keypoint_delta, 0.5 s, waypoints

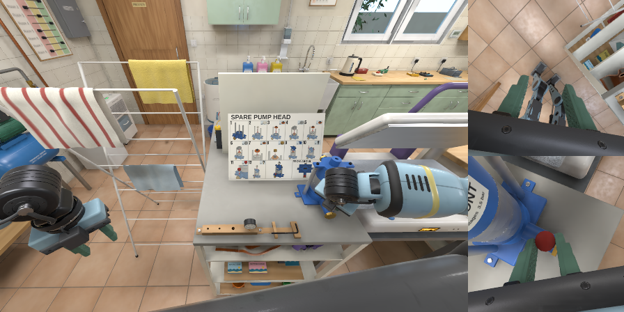R 349 492 323, 40 86 31, 62 -1 -79, 26. L -338 426 168, 1 100 1, 80 -1 60, 48. Base. Head -8 40. Camera 567, 0 64 77, 100 0 0

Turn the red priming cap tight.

R543502476401501517453501570 L501500500 B500500500
